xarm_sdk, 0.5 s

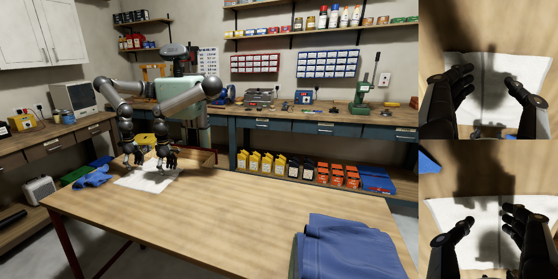R 514 -62 889, -1 1 -100, -100 -2 1, 51, tips 0 -35 145, 23 33 147, 0 33 146, -23 33 147. L 497 154 895, -1 0 -100, 100 0 -1, 57, tips 0 40 145, 23 -34 147, 0 -35 147, -23 -33 147. Base. Camera 1318 817 1463, -83 -41 -37, -42 91 -5
right.set_servo_cartesian([513.8, -61.5, 889.1, 179.5, 0.3, -89.0])
right.set_gripper_position(344)
right.move_thumb(0.0, -35.2, 145.1)
right.move_index(23.0, 33.5, 146.6)
right.move_middle(0.0, 33.4, 146.4)
right.move_ring(-23.0, 33.5, 146.7)
left.set_servo_cartesian([497.4, 154.3, 895.0, -179.5, 0.2, 89.8])
left.set_gripper_position(382)
left.move_thumb(0.0, 39.7, 145.3)
left.move_index(23.0, -34.2, 146.5)
left.move_middle(0.0, -34.6, 146.6)
left.move_ring(-23.0, -33.5, 146.8)
base.move(0.0, 0.0, 0.0)

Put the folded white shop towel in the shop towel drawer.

right.set_servo_cartesian([548.6, -61.7, 877.4, 179.7, 0.3, -89.0])
right.set_gripper_position(345)
right.move_thumb(0.0, -35.3, 145.1)
right.move_index(23.0, 33.8, 146.6)
right.move_middle(0.0, 33.8, 146.5)
right.move_ring(-23.0, 33.8, 146.8)
left.set_servo_cartesian([539.9, 153.4, 879.3, -179.7, 0.2, 89.8])
left.set_gripper_position(352)
left.move_thumb(0.0, 35.8, 145.1)
left.move_index(23.0, -33.6, 146.5)
left.move_middle(0.0, -33.9, 146.6)
left.move_ring(-23.0, -33.9, 146.3)
base.move(-0.1, 0.0, 0.0)
